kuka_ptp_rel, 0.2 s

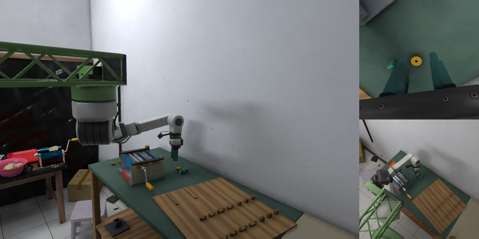R joints -54 70 74 77 -67 -101 17, 866 140 78, -1 0 -100, 56 83 -1, 38. Torso joints 353. Base. Camera -2 -701 569, 72 67 -21, 69 -73 4

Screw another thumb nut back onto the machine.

PTP_REL {A1 2.59, A2 -2.36, A3 -1.09, A4 -1.80, A5 2.92, A6 0.73, A7 -13.32}
